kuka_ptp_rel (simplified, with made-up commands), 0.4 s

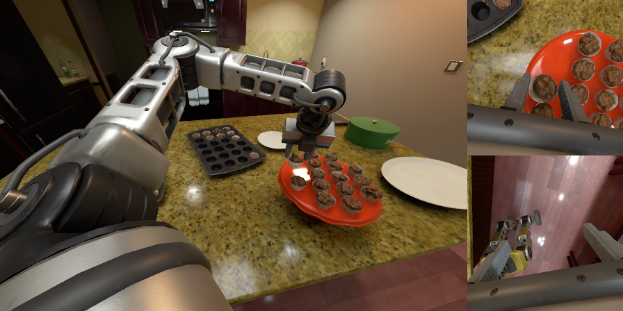R joints 10 136 16 98 141 -104 17, 300 -356 396, 0 0 -100, 0 -100 0, 110. L joints 119 44 -115 107 -94 83 96, 487 231 173, 30 22 -93, 58 -82 -1, 43. Torso joints 463. Base. Head 49 35. Camera 97 66 439, 53 62 -58, 76 -65 0

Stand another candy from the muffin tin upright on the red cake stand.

R: PTP_REL {A1 0.01, A2 -0.09, A3 -0.07, A4 -0.01, A5 -0.07, A6 0.00, A7 -0.06}
L: PTP_REL {A1 -4.01, A2 -1.91, A3 -1.16, A4 0.42, A5 -3.53, A6 -2.78, A7 3.73}
L: GRIP(41.1)
